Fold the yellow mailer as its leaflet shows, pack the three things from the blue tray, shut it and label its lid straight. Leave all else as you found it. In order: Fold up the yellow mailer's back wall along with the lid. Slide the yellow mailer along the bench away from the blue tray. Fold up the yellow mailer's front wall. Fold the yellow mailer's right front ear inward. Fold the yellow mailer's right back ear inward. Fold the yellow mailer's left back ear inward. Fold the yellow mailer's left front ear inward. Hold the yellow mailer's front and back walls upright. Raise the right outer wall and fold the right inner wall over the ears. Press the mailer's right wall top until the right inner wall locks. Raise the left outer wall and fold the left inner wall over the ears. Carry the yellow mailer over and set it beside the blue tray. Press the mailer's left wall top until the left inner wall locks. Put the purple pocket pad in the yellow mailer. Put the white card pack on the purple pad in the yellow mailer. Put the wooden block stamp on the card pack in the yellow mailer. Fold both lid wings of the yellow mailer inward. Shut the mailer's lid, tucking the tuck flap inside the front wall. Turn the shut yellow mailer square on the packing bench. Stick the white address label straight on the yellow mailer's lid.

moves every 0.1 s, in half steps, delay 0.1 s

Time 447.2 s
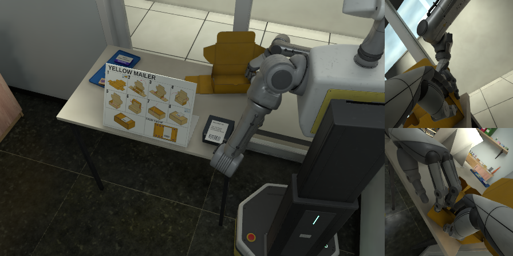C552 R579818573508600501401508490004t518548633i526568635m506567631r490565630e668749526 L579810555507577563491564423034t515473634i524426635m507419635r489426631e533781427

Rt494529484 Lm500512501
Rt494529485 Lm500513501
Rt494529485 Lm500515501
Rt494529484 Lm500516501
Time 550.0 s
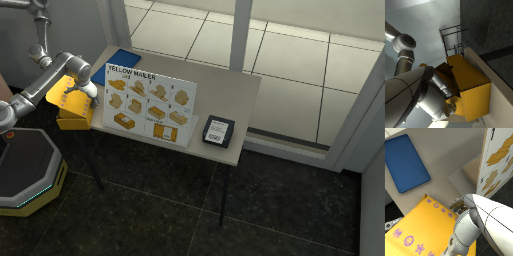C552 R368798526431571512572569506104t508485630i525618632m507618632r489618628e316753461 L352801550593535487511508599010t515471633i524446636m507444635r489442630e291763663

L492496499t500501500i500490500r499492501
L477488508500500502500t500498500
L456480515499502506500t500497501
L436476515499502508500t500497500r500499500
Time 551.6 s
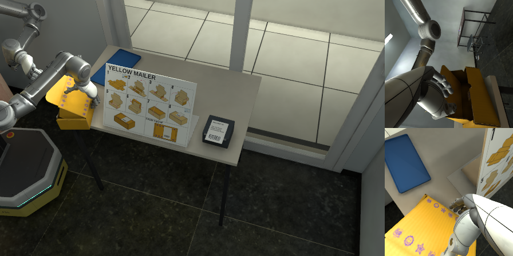C552 R368798526431571512572569506104t508485630i525618632m507618632r489618628e316753461 L331790544579561497476536590022t515469634i524430635m507430636r489430631e285776655

L491478477478478520500
L492478477476476515500
L495478475475476509500
L499478476473474503500
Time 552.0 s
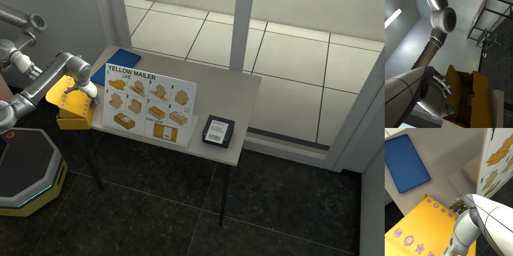C552 R368798526431571512572569507104t508485630i525618632m507618632r489618628e316753461 L329786539569572498453547575022t515469634i524430635m507430636r489430631e282788640

L504478478474474497500e478540441
L506478479475474493500e480536441
L507478477473474491500e479532439
L507478477473474491500e477530437
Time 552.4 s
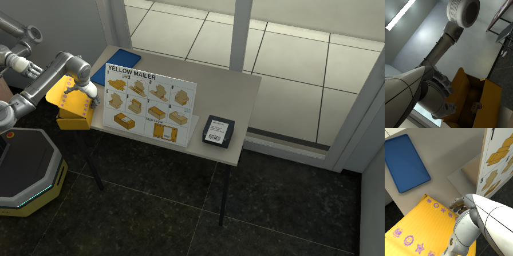C552 R368798526431571512572569507104t508485630i525618632m507618632r489618628e316753461 L330782535570571497442559557022t515469634i524430635m507430636r489430631e278795630

L505478476475472491500e479526435
L505478476475472491500e481522432
L507478477473474491500
L506478479473474493500
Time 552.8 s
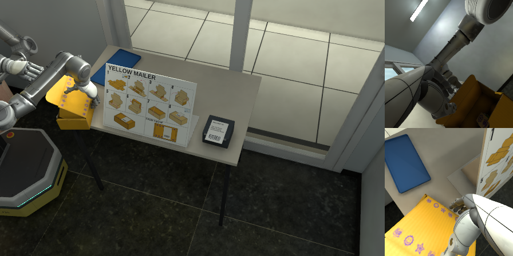C552 R368798526431571512572569507104t508485630i525618632m507618632r489618628e316753461 L332777530575566498437571531022t515469634i524430635m507430636r489430631e273801616

L506478479475474493500
L504480480479478494500
L502486486485484494500
L501492494492492497500
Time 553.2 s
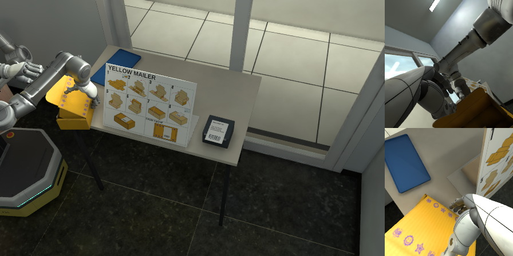C552 R368798526431571512572569507104t508485630i525618632m507618632r489618628e316753461 L334772525578562500438578503022t515469634i524430635m507430636r489430631e269804600

hold
hold
hold
L500508502499500492500
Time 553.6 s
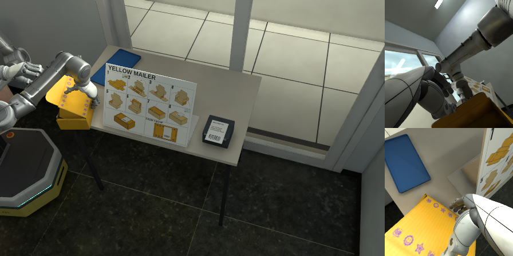C552 R368798526431571512572569507104t508485630i525618632m507618632r489618628e316753461 L334771524579562501438579500022t515469634i524430635m507430636r489430631e269804599

L500518502500500486500
R498498502 L500524502500502482500e510496535
L500526500500502480500e514494534
L506524501500500482500
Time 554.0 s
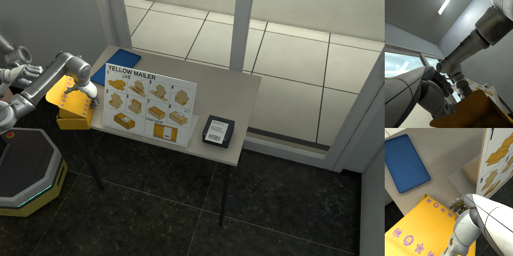C552 R368798526431571512572569507104t508485630i525618632m507618632r489618628e316753461 L334774524584554500446584500022t515469634i524430635m507430636r489430631e269804604

L512522501500500486500
L518520500499502488500
L520516500499500488500
L514508502
